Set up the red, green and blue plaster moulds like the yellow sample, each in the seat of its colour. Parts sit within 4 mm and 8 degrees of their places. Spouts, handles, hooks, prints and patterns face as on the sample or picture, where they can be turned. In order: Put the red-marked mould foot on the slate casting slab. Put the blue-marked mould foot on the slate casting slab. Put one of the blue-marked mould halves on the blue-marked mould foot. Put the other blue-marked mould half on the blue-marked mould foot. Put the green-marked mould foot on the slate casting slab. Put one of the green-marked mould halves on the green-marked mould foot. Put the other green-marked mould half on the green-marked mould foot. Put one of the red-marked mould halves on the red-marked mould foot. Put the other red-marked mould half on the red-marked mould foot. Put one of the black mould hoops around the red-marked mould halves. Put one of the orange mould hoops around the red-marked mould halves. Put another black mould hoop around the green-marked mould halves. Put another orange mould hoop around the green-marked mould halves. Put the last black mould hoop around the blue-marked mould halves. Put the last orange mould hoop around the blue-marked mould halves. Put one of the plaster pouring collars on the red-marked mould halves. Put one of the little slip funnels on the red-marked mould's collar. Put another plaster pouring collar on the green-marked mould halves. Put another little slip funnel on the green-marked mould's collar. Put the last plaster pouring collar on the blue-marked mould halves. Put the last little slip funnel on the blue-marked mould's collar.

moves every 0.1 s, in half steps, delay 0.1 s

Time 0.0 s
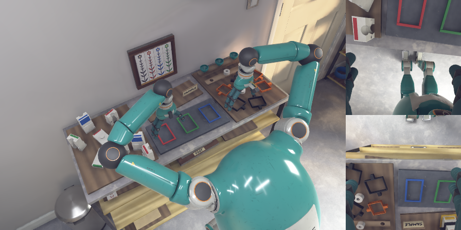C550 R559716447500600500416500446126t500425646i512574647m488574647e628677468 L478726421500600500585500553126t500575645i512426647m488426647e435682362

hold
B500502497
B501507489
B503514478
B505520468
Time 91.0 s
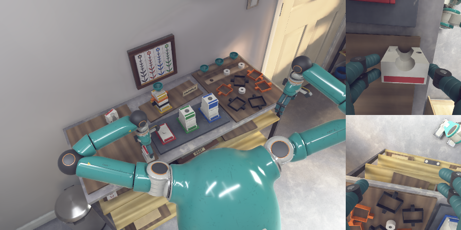C550 R614733451500600501427501431099t500441645i512557647m488557647e660700398 L449759414500600501547501412063t500541645i512460647m488460647e390702368

Lt500495500i500505500m500505500
Lt500501500i500505500m500505500
Lt500501500i500505500m500501500
Lt500488498i500508499m500508499
L500500500498500499500t500474494i500516497m500516497
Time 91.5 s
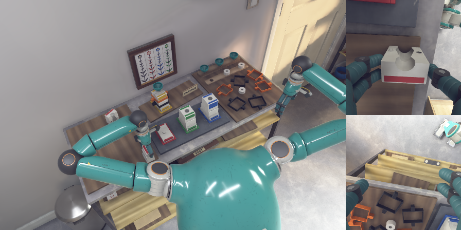C550 R614733451500600501427501431099t500441645i512557647m488557647e660700398 L449759414500600501547501412057t500539645i512466647m488465647e390702368

Lt500465489i500523494m500524494
hold
L500496500t500467489i500526493m500526493
L500488500
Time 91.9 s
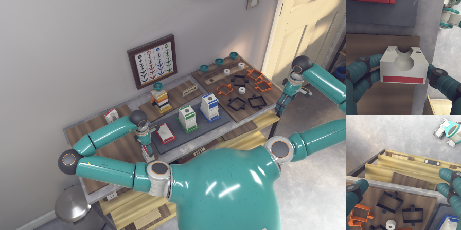C550 R614733451500600501427501431099t500441645i512557647m488557647e660700398 L449759414500600500547500412052t500535645i512466647m488466646e390702368

L501478503
L507470509500494500500
L515466518500488500500
L516472522500478500500
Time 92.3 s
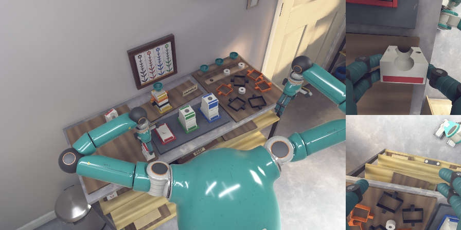C550 R614733451500600501427501431099t500441645i512557647m488557647e660700398 L450754415500600500550500413052t500535645i512466647m488466646e391701370

L514480522500468500500
L513486517500464500500
L515488518500464500500
L515488518500462500500
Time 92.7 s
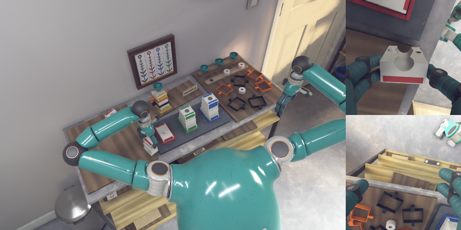C550 R614733451500600501427501431099t500441645i512557647m488557647e660700398 L453750420500600500568500427052t500535645i512466647m488466646e392703377

L514490520500462500500
L512490519500462500500
L513490517500462500500
L513490517500464500500
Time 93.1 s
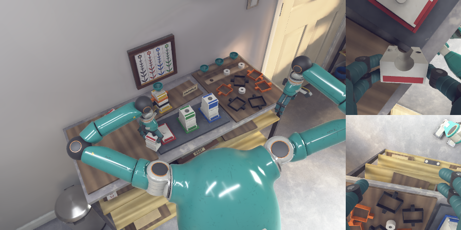C550 R614733451500600501427501431099t500441645i512557647m488557647e660700398 L456749424500600500586500449052t500535645i512466647m488466646e393703384

L514492520500464500500
L514492520500462500500
L514492520500462500500e513492524
L514492520502464501500
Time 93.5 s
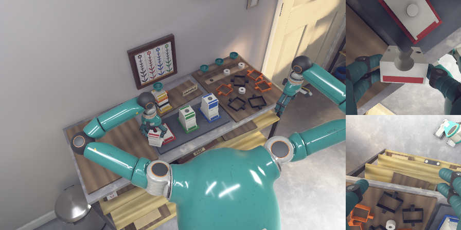C550 R614733451500600501427501431099t500441645i512557647m488557647e660700398 L460747429501600500598499478052t500535645i512466647m488466646e396703391

L514492520502464501500
L515492518500462500500
L514492520500462500500
L514494520500464500500
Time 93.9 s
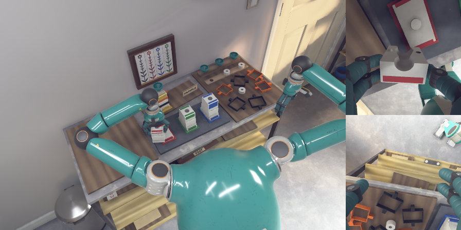C550 R614733451500600501427501431099t500441645i512557647m488557647e660701398 L463746432500600501600500502052t500535645i512466647m488466646e398703395

L514494520500462500500
L514494520500462500500
L514496520500464500500
L517500523500468500500
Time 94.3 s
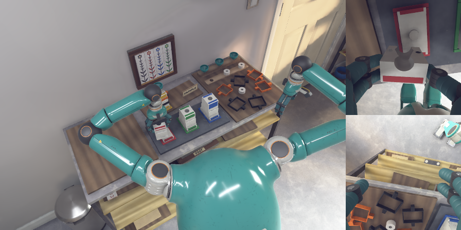C550 R614733451500600501427501431099t500441645i512557647m488557647e660701398 L466745437500600501595500530052t500535645i512466647m488466646e401702400

L519504526500472500500
L517510523500484500500e514496520
L513516517e510500514
L506520506
